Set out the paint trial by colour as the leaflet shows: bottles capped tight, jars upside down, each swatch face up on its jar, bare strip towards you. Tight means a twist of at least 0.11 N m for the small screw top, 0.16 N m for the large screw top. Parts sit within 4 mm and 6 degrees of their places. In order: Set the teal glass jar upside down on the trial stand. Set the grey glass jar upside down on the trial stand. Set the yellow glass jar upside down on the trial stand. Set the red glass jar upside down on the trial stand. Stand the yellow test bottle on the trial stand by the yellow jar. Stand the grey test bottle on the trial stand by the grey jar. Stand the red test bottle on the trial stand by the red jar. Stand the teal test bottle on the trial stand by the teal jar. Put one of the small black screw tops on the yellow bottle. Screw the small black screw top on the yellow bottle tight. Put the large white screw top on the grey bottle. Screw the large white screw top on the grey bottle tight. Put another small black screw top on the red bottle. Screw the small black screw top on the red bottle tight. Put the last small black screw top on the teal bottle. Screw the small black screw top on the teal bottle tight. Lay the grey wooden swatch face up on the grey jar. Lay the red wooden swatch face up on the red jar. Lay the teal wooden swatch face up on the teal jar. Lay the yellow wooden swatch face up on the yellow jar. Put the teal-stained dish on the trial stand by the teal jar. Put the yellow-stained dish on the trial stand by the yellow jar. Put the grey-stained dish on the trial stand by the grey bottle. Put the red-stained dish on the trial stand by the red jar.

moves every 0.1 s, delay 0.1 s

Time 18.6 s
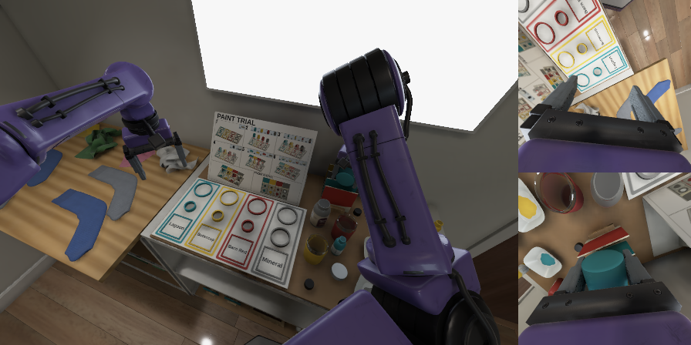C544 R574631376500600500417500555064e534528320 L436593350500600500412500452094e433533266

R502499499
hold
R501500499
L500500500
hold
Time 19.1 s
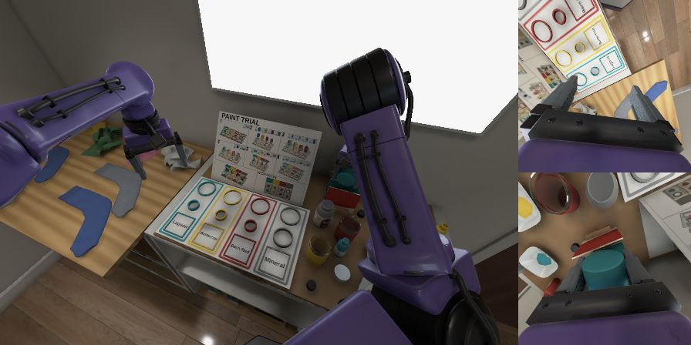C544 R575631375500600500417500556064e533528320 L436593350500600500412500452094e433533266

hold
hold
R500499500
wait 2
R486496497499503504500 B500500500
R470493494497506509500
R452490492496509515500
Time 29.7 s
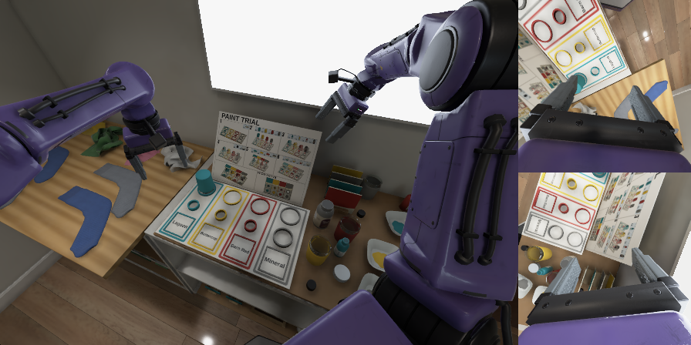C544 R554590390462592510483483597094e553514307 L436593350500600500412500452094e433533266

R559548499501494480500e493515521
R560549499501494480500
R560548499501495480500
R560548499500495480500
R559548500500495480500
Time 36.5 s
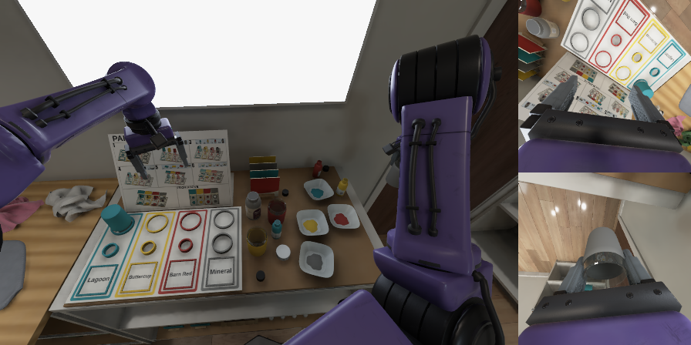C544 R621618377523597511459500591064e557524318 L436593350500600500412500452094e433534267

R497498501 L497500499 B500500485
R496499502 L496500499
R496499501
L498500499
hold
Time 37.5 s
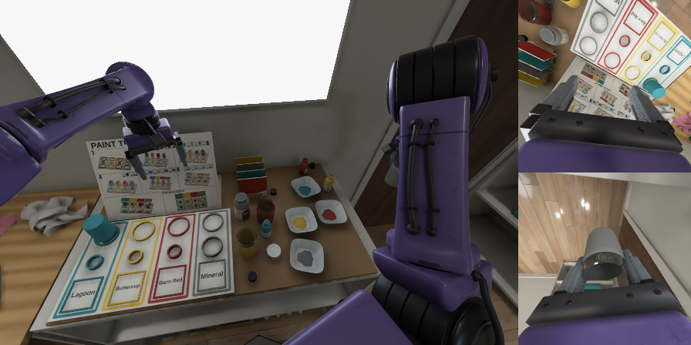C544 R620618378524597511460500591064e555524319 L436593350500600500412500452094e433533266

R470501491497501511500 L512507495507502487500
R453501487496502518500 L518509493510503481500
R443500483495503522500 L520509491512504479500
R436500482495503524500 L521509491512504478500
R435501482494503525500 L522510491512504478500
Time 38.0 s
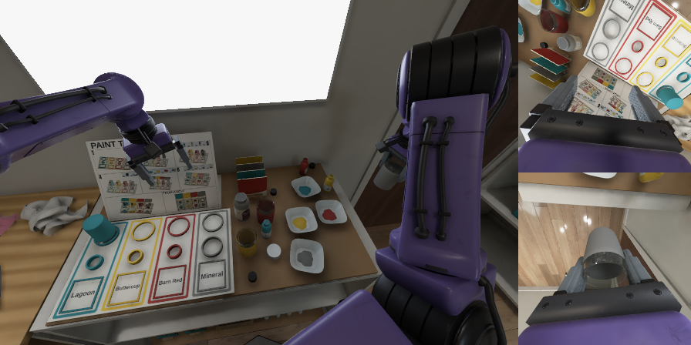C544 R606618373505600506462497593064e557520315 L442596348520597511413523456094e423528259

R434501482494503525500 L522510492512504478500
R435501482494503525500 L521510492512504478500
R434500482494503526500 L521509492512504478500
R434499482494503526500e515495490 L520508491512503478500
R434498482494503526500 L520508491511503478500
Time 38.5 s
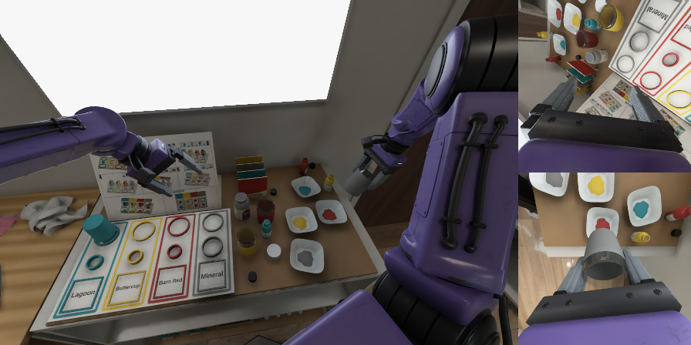C544 R579619366470595498468492595064e562516309 L451601345550583525423556468094e407530252

R435498482494503525500e510499496 L520507491511504478500
R435498483494503525500e509501498 L520508491512504477500
R435498483494503526500e511503500 L520507490512504477500
R435497483494503526500e510504503 L519507490512504477500
R436496483494503526500e509506505 L518506490512504478500
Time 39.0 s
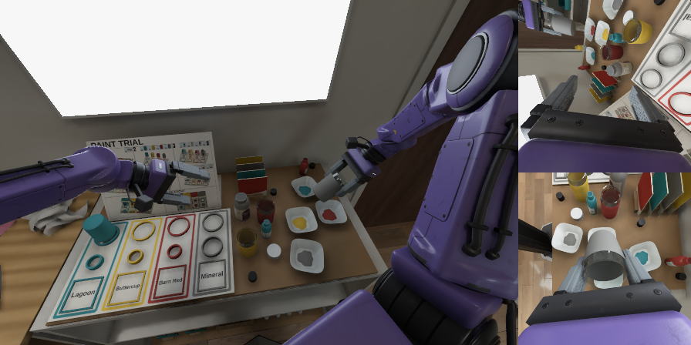C544 R552619358439579492475491597064e566516307 L460604341574558534444581483094e392545248

R437496483494503525500e512508507 L517506491511503480500
R438497483494503525500e519511507 L514505492509502483500
R438496483494503526500e524515509 L509503495506502489500
R438495484494503526500 L504501497503501494500
R439495484494504526500
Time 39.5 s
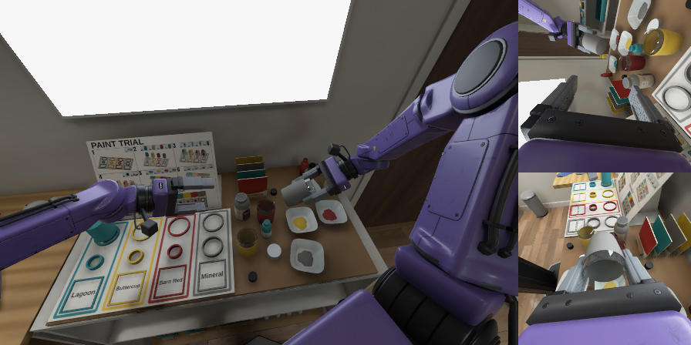C544 R526617351415551489483492598064e573520311 L466606338587533537465594497094e384561246

R439495484494504525500
R439495483494504525500e524535522
R439495484494503525500
R440495484494503525500
R443495485494503525500
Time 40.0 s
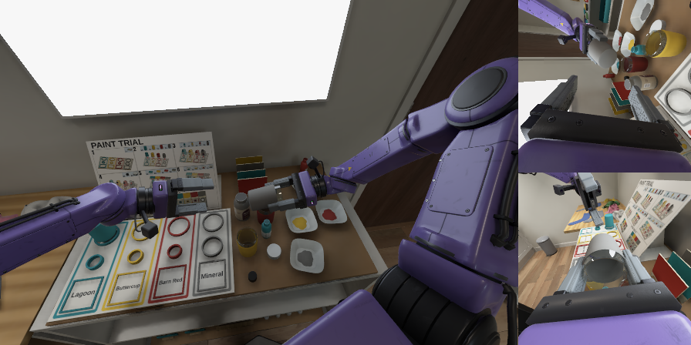C544 R500616344402517490489496599064e582535320 L466606338587532537466594498094e384561246

R453495488495503521500
R464496491496503516500
R479497495498502510500
hold
R497499499
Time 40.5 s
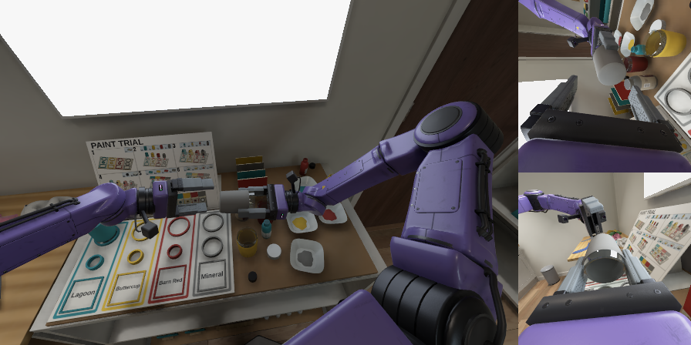C544 R483614339401492493493500600064e584550328 L466606338587532537466594498094e384561246

hold
hold
R499498499499501507500
R498495499499502513500
R498494500499502517500
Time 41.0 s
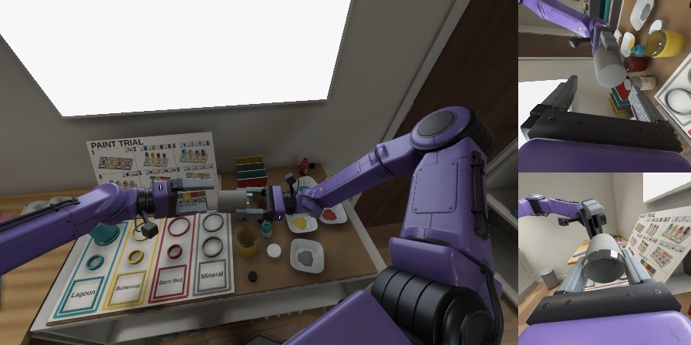C544 R483614339401486494494500600064e585554329 L466606338587532537466594498094e384561246

R498494501499502516500
R499496501499502511500
hold
hold
hold
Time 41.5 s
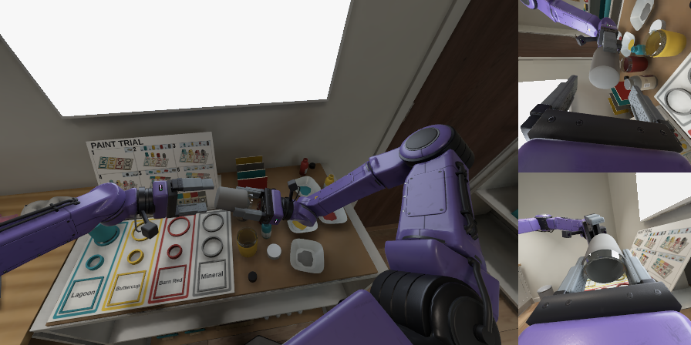C544 R482612340404471496496501600064e585561330 L466606338587532537466594498094e384561246

hold
hold
L509502502
L518504504501499500500
L527507506
L530509506
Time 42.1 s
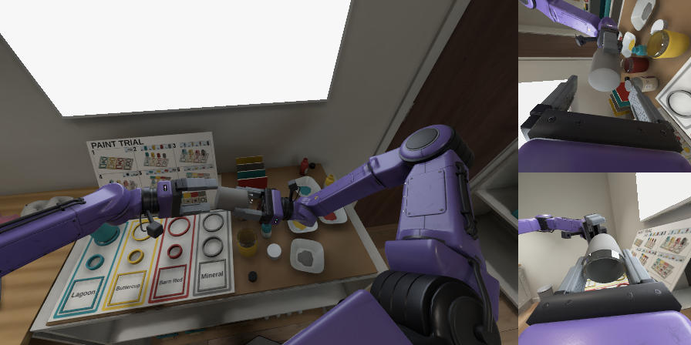C544 R482612340404471496496501600064e585561330 L470607339587532538466594498094e386562248

L528510506
L524509505
L515506503
L508503501
hold
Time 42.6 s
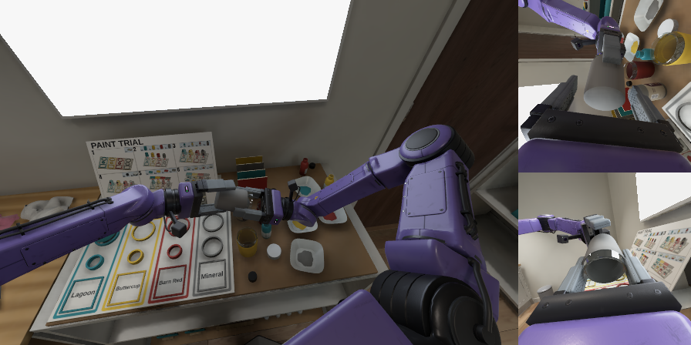C544 R482612339404471496496501600064e585561330 L479610341587532538466594498094e389565253

hold
hold
L500499500500500500462
hold
hold
hold
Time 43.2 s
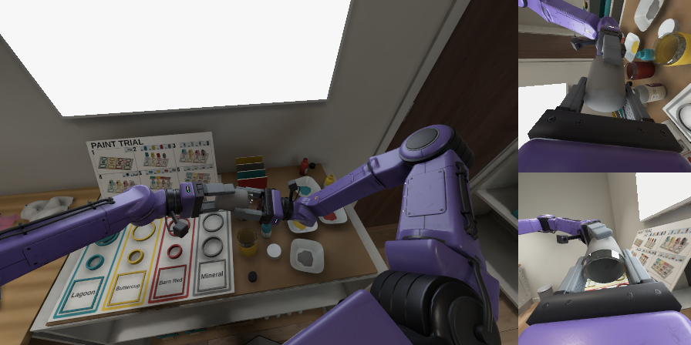C544 R482612339404471496496501600064e585561330 L479610341587532538466594498061e389564254

hold
L500500499499500500494
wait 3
R500500500501500500524
hold
hold
L500499500
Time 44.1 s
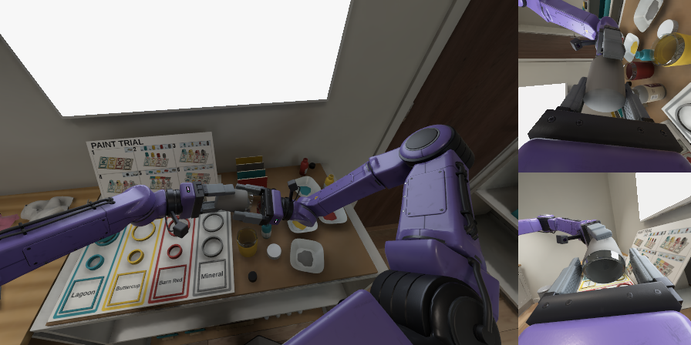C544 R482612340404471496496501600088e585561330 L479611341587533538466594497061e389564254

R507502500 L495498500
R518506500 L488496500501501502500
R526511500501499497500 L482500501502502506500
R526515498502497491500 L482507504502504513500
R518516496503496485500e502477493 L485514506503506518500
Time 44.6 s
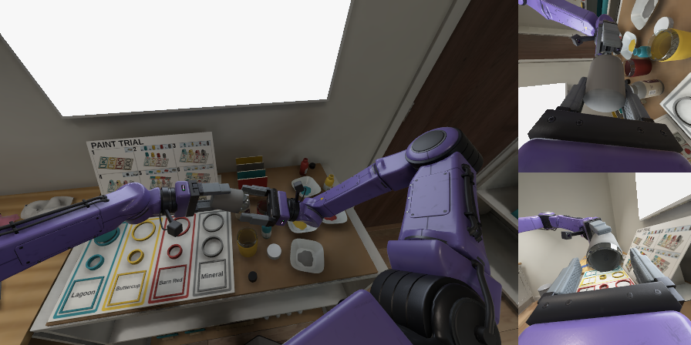C544 R489615340403474495495500600088e589561328 L475611342585537536460592499061e389561253

R508515494504495480500 L488518508503507522500
R500514493505494478506 L489520508503507522500
R497513493506494476500 L489520508504507523500
R497513493506494476500 L489520509504507523500
R498513493506495476500 L489520509504507523500
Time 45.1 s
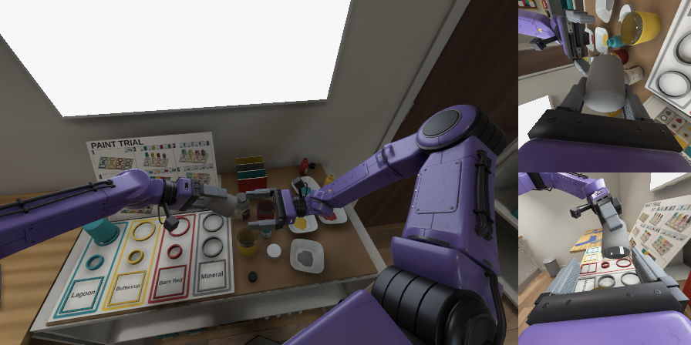C544 R490621337401506487486496599094e584546326 L470619345573561530434575509061e398551258

R498514493505494476500e466459492 L489520509504507523500
R499513493505494476500e462460490 L489519509504507523500
R498513493505494476500e459461488 L489519509504507523500
R499513493506494476500e459464486 L488519509503507523500
R499513493506494476500e457467485 L488519509503506523500
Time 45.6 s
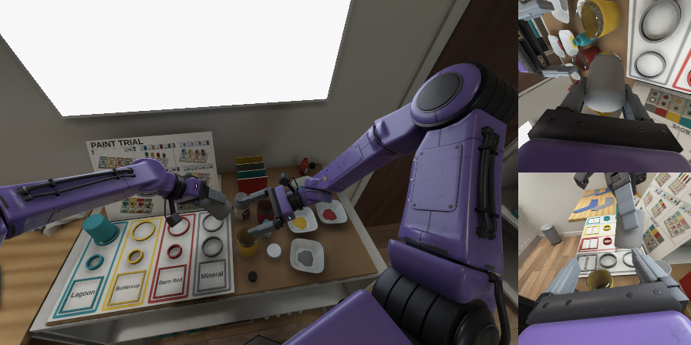C544 R490627334410540480476494597094e569530322 L465627349552581527415549520061e411544264

R500512493506494476500e455469482 L488518509504506523500
R500512493506494476500 L488518509504507523500
R501512493506494476500 L488518510504507522500
R501512494506495476500 L488520509503507522500
R502511494505495476500 L488523510504507522500
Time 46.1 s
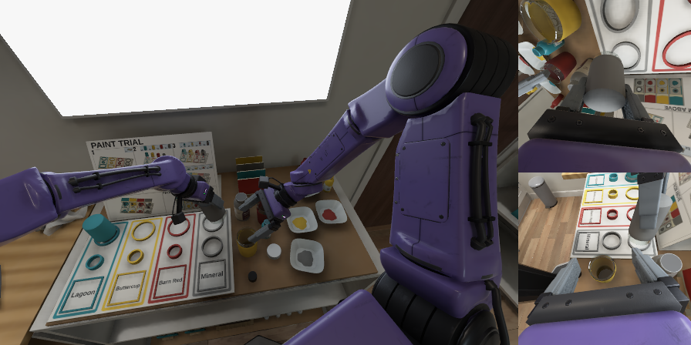C544 R490632332431569478466496594094e549519313 L460636353527592527406518531061e425541269

R502510494505495477500 L490525508503506519500
R502509495505495479500 L493526505502504513500
R501507496504496484500 L497521502
L499513500
hold
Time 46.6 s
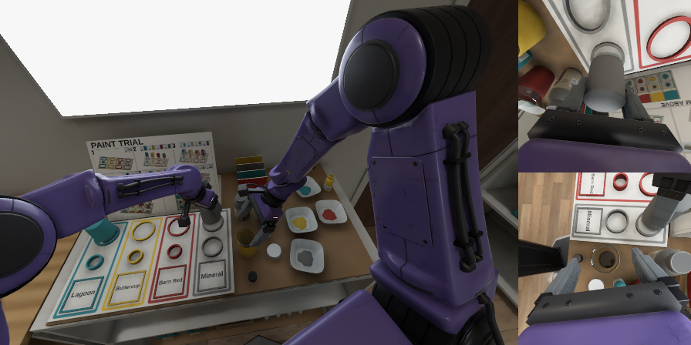C544 R491636330454586480460500592094e532515303 L458645355511595528407501536061e434545273

hold
hold
hold
L500504500
L500508501
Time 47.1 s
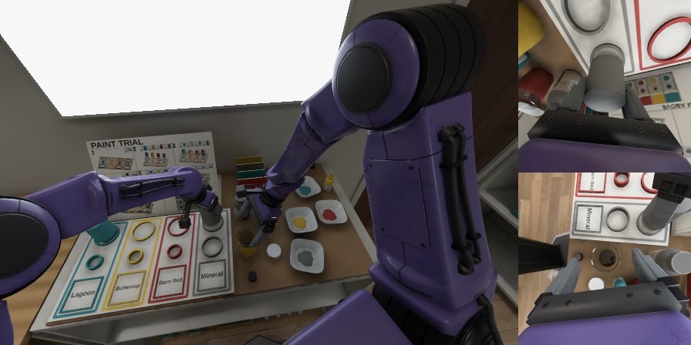C544 R491636330454587480460500591094e532515303 L457646355511595528407501536061e434545273

L500511501
L501510501
hold
L500503499
hold
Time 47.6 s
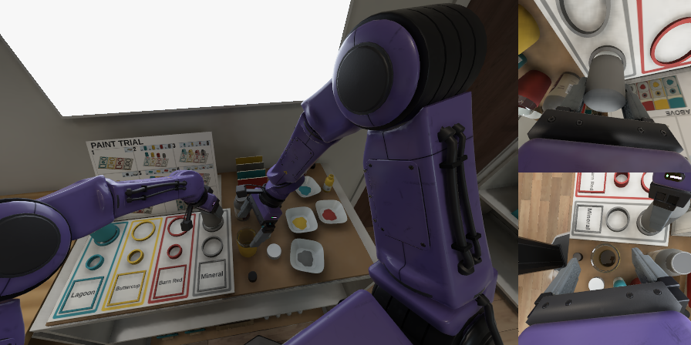C544 R491636330454587480460500591094e532515303 L458649355512595528407501536061e434547274

hold
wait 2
R498507498 L500501500
R496514497e493508509 L500503500
R494522496
R493526496 L500502500501500500522
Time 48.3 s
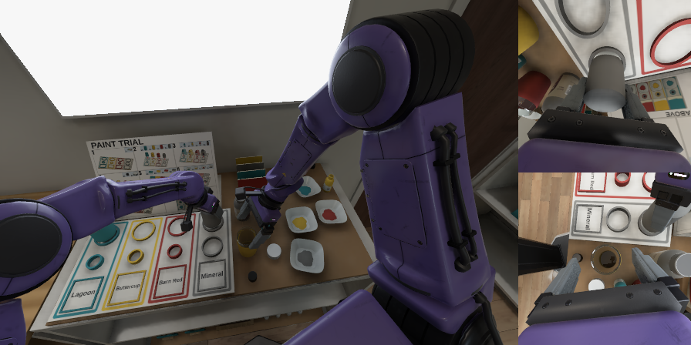C544 R490639329454587480460500591094e530517306 L458650355511595528407501536061e434548274

R493528496
R493528497 L500501500
R494525498
R495521499
R497513498
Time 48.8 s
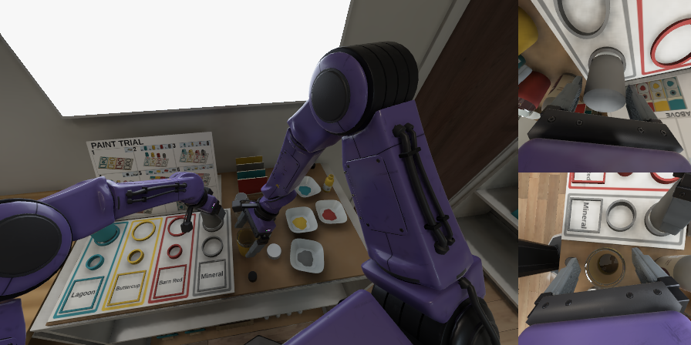C544 R487650328454587480460500591094e529524314 L458650355512595529407500536083e434548274

R499506499500500500462 L500498499
L499490498
L499481497
L498470496
L498464494e493477488
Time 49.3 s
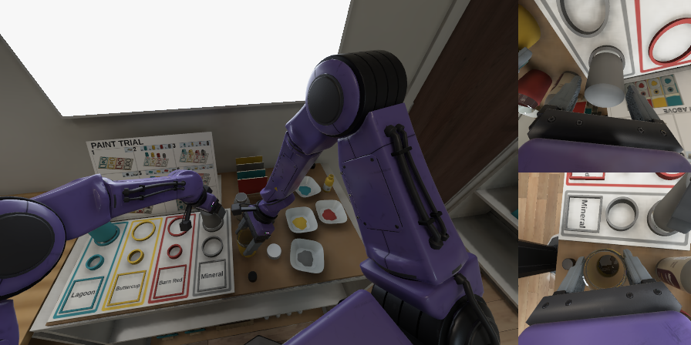C544 R487652327454587480459500591065e528526315 L457646355511595529407500536083e434544273

L498466495
L499473495
L499484498
hold
hold
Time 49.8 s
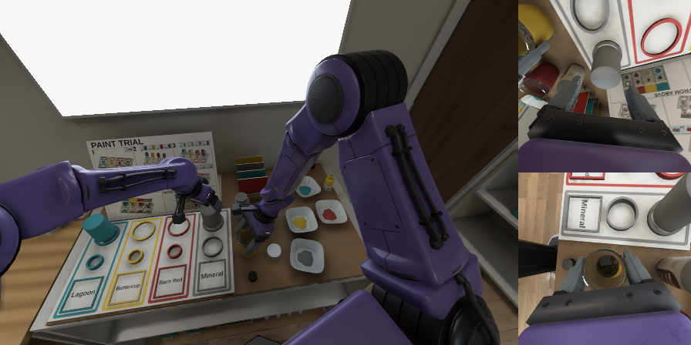C544 R487652328454587480460500591065e529525315 L457635353511595529407500536083e432538269

hold
hold
R500490500 L502497497498500494500
R500480500 L504493495496500487500
R499474500 L505489493494500481500
R499475499 L505487493494500478500
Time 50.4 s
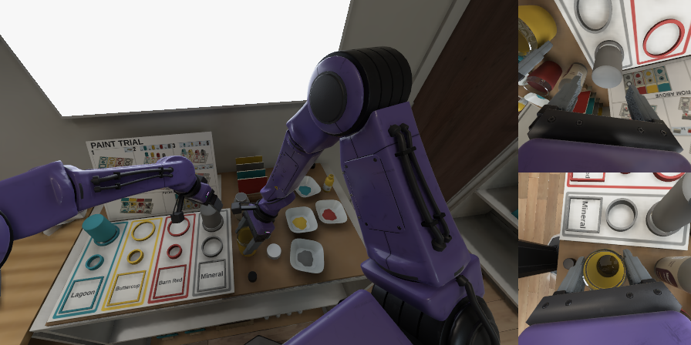C544 R486648327454587480460500592065e529522311 L457634352519594527407509536083e425539268

R499484499 L506487492494500477500
L507487493494500476500
L507487493493500476500
R500499500 L507486493493501476509
R500499500 L506486493493501476500
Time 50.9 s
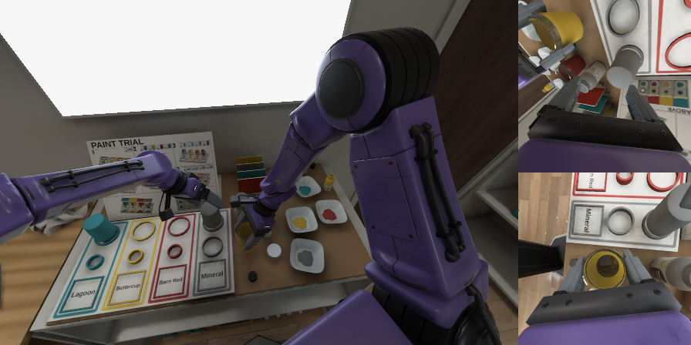C544 R486643327454587480460500591065e529519308 L460629349549585519415542533083e410548266

R500497500500500501500 L505485492494500476500
R499489501499502507500e514497503 L505485492494500477500
R497479504497503514500 L505484493494500477500
R496470506495505520500 L506484493493500477500
R497466507494506522500 L506484493493500476500
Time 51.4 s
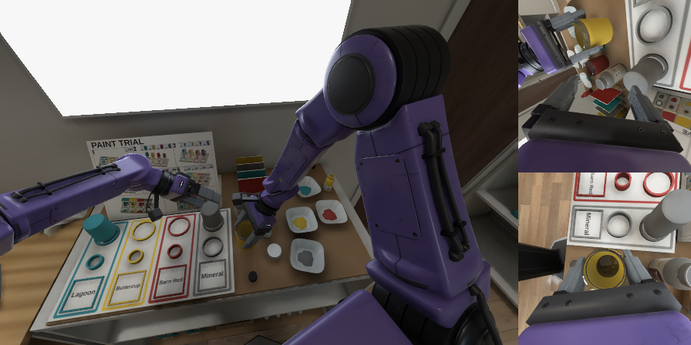C544 R486639328446582479462498592065e538518311 L463622346575565512435570529092e401558264

R497464507494506523500 L506484493493500476500
R496463507494506524500 L504484493494500476500
R496463507495506524500e551508508 L503484493494500477500
R496463508495506524500e548511507 L503483493494500477500
R497463508495506524500e545513506 L504483494493501477500
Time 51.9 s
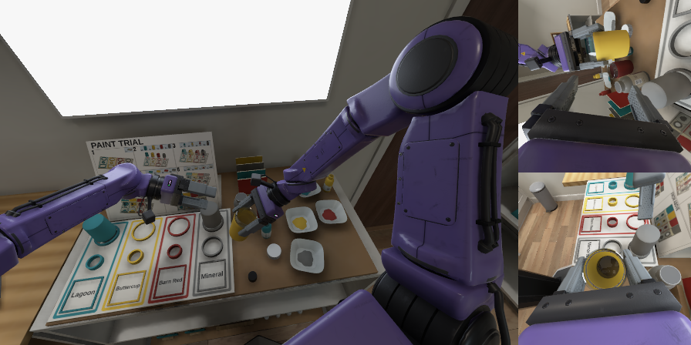C544 R484624331421557479471495596065e559520315 L465616344593537507462590521092e396569262

R498462508494506524500e545516505 L503483494493501476500
R498462508494506525500e543519504 L503483494493500476500
R499462509494506524500e541521503 L502483493494500476500
R498461509494506524500e539523503 L501483493494500477500
R499461508494506524500e537524503 L500483494494500477500
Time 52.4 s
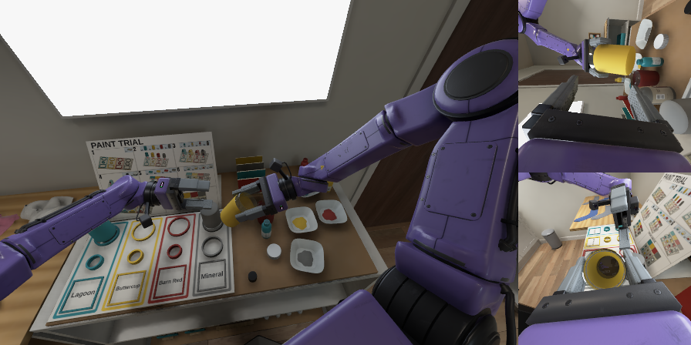C544 R483609335405525483482495598065e577527316 L466608341600505505495599513092e395580260

R499461508495506525500e535527503 L501483494493500477500
R500462508495506524500e532528503 L501483494493500477500
R501465508495506522500e528527502 L500485495494500479500
R501470507495505519500 L499487496495500482500
R501480505497503513500 L499492497497500488500
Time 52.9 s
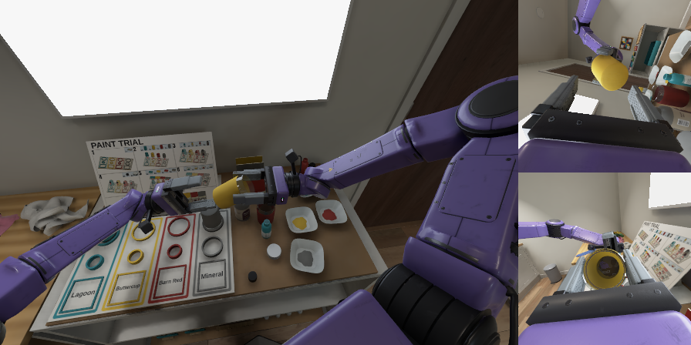C544 R483593338401491491491499600065e590538317 L466602339596474506526596504092e395589258

hold
L500498499
hold
hold
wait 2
L509497500500500499500
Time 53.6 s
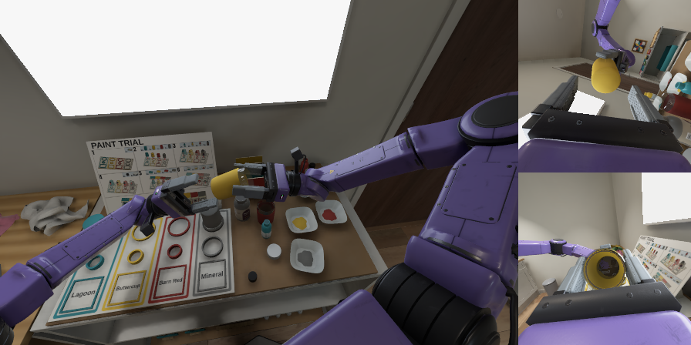C544 R483590339402483493493500600065e591540318 L466600338594466507534594502092e395591258

L518494500
L528490501
L532488501
L532488501
L527490501
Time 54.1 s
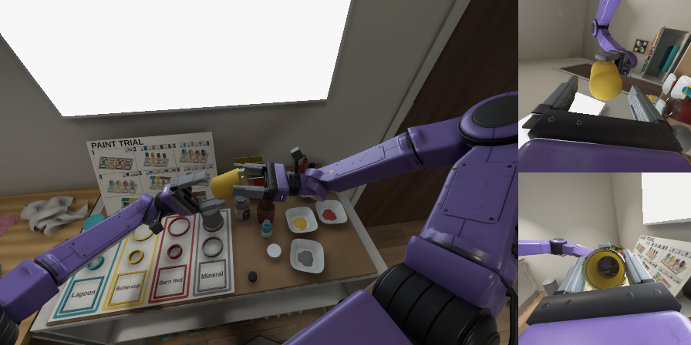C544 R483590339402483493493500600065e591540318 L475597339594465506535594502092e397589260

L517493501
L508497500
L502499500
hold
hold
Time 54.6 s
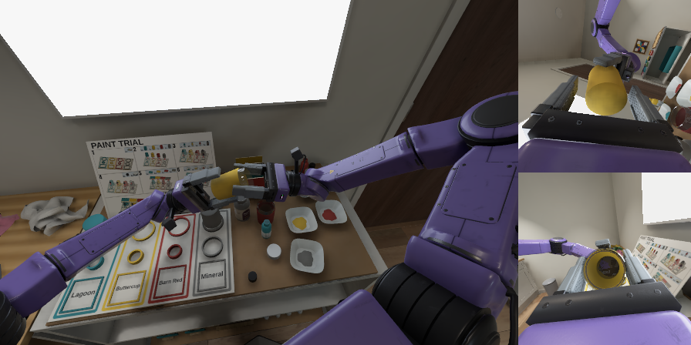C544 R483590339402483493493500600065e591540318 L480595339594465507535594502092e398589261

L500500500500500499464
hold
hold
hold
hold
L500499499500500501494
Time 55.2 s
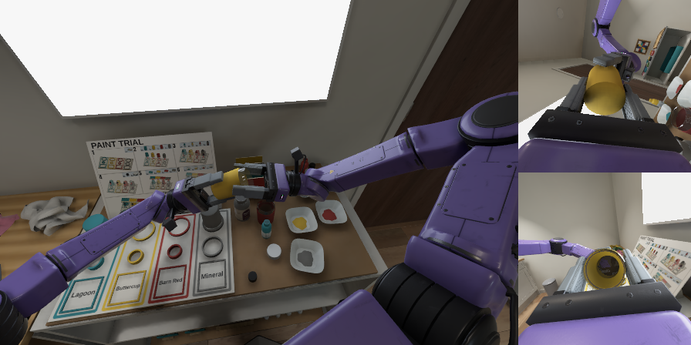C544 R483590339402483493493500600065e591540318 L480595339593464507536593502061e398589261

hold
hold
hold
R500500500500500500523 L500500500
hold
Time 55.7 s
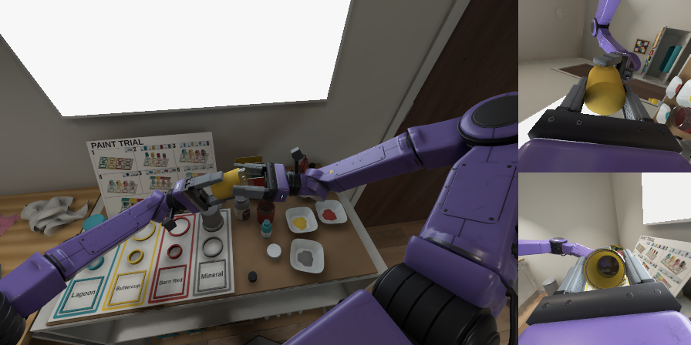C544 R483590339402483493493500600069e591540318 L480595339594465507535594502061e398589261

hold
hold
R502499499 L499500499
R512495500 L492502499
R523492501500500499500 L484506499500500501500
R528496502502499494500 L477511500500500507500
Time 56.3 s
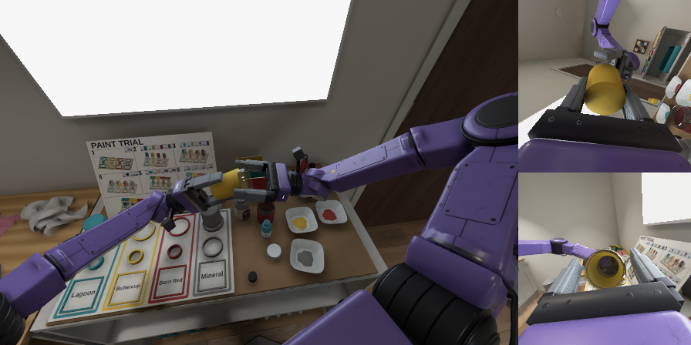C544 R486589340402483493493500600088e593539315 L478596339594466507534594502061e398589261

R526503504504497489500 L473514500501501513500
R517513506507495483500e483469487 L471517501501501519500
R510521507508494479500e474469493 L469519502501501522500
R504525507509494477500e468471497 L469520502501501523500
R503527507509494477506e466474498 L469520502501502524500
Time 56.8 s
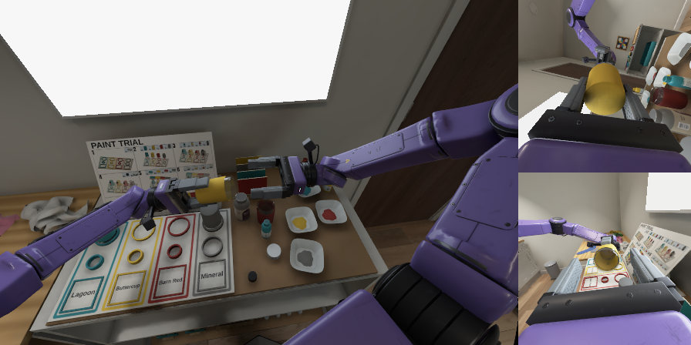C544 R494594342401506487486494599088e588528310 L466603339599490505510599502061e394582259

R504526507509494477500 L469520502501502524500
R505526508508494477500 L469519502501502524500
R505526508508494477500 L468519502500501524500
R505526508509494477500 L468519502500501524500
R505526508509494477500 L467520502501501524500
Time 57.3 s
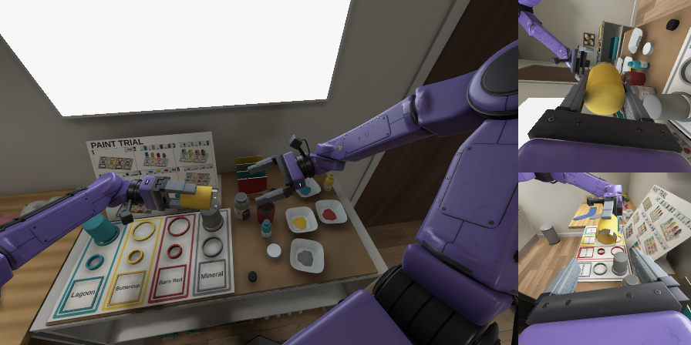C544 R495605345410540481474488596094e573519309 L453611340597524503476597503061e393572259

R506526508509494477500 L467520502501502524500
R506526508509494477500e454487497 L466519502501502524500
R506525508509494477500 L466518503501502524500
R506525508509494477500 L465518503501501524500
R507524509508494477500 L465519502501501524500
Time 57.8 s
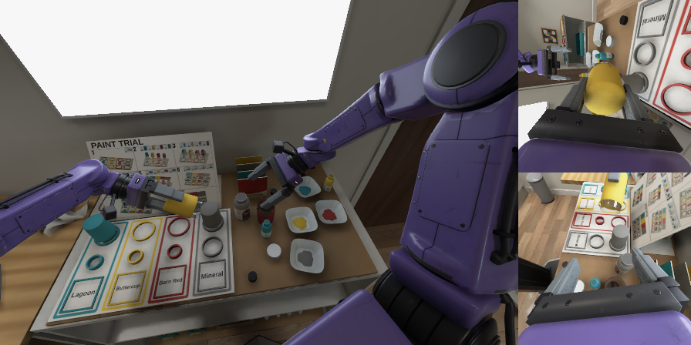C544 R498616349430569481461486591094e555514308 L439620341583556501444583505061e395565260

R508524509508494477500 L464518502501501524500
R508524509509494477500 L465518502500502524500
R508523510509494477500 L465517502500502524500
R508523510509494477500 L464517503501502524500
R508522510509494477500 L464517502501501524500
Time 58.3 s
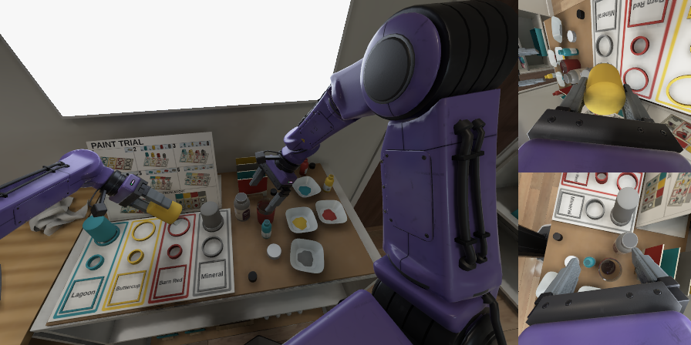C544 R501626353458590486449489585094e536515305 L424628342559581500420559507061e399559262

R508523510509494477500e448513488 L463516502501501524500e507492503
R508522510509494477500e451516488 L463516502501501524500
R509521510509494477500e458516490 L463515503501502524500
R508519509508495479500e469514493 L463515503501502524500
R507516508507495483500e476513496 L463515503501502524500
